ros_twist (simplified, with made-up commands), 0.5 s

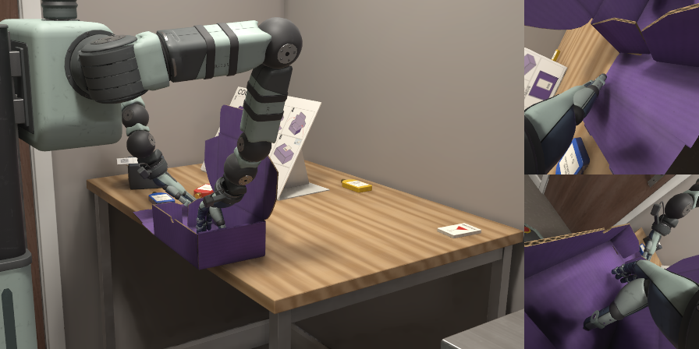R 355 -34 792, 5 2 -100, -9 100 1, 81, tips 13 -10 103, 18 89 104, 3 89 105, -11 90 102. L 374 224 764, -16 5 -99, -94 29 17, 25, tips 46 -88 62, 23 -121 81, 3 -131 83, -15 -122 82. Base. Camera -357 -1296 1307, 54 81 -25, 83 -55 1

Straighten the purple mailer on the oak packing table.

right_twist: {linear: {x: 0.000, y: 0.000, z: 0.000}, angular: {x: 0.00, y: 0.00, z: 0.00}}
right_gripper: {position: 0.081}
right_thumb: {thumb_x: 0.000, thumb_y: 0.000, thumb_z: 0.000}
right_index: {index_x: 0.000, index_y: 0.000, index_z: 0.000}
right_middle: {middle_x: 0.000, middle_y: 0.000, middle_z: 0.000}
right_ring: {ring_x: 0.000, ring_y: 0.000, ring_z: 0.000}
left_twist: {linear: {x: -0.058, y: 0.009, z: 0.001}, angular: {x: 0.00, y: 0.00, z: 0.00}}
left_gripper: {position: 0.024}
left_thumb: {thumb_x: 0.000, thumb_y: 0.000, thumb_z: 0.000}
left_index: {index_x: 0.000, index_y: 0.000, index_z: 0.000}
left_middle: {middle_x: 0.001, middle_y: 0.003, middle_z: 0.004}
left_ring: {ring_x: 0.000, ring_y: 0.000, ring_z: 0.000}
cmd_vel: {linear: {x: 0.000, y: 0.000}, angular: {z: 0.000}}
